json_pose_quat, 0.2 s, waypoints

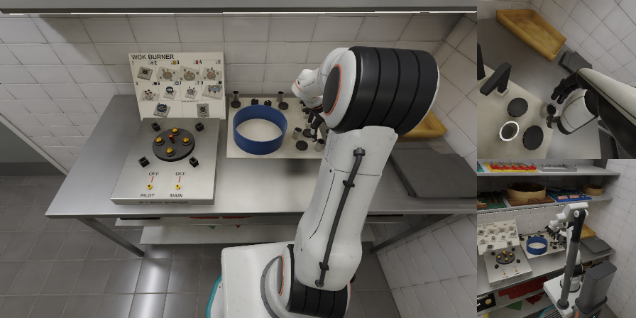R 570 -257 79, 0 0 -100, -11 -99 0, 44, tips 21 34 177, 34 99 178, 9 99 178, -14 57 94, -30 55 85. Base. Camera 16 149 711, 60 -6 -80, -10 -100 0
{"arm": {"position": [0.570, -0.257, 0.079], "rotation": [0.001, -0.999, 0.053, 0.000], "gripper": 0.044, "thumb": [0.021, 0.034, 0.177], "index": [0.034, 0.099, 0.178], "middle": [0.009, 0.099, 0.178], "ring": [-0.014, 0.057, 0.094], "little": [-0.030, 0.055, 0.085]}, "base": [0.000, 0.000, 0.000]}

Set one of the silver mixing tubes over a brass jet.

{"arm": {"position": [0.571, -0.257, 0.055], "rotation": [0.001, -0.999, 0.049, -0.002], "gripper": 0.030, "thumb": [0.021, 0.041, 0.177], "index": [0.034, 0.092, 0.178], "middle": [0.009, 0.092, 0.178]}}
